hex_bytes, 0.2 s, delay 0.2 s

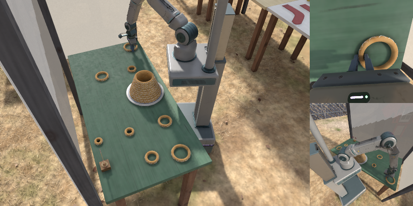R -190 1191 1647, -1 100 2, -37 -2 93, 19. Base. Camera 1207, 0 75 66, 100 0 0

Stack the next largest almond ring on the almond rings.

7F97F3774800800800E0C800800800
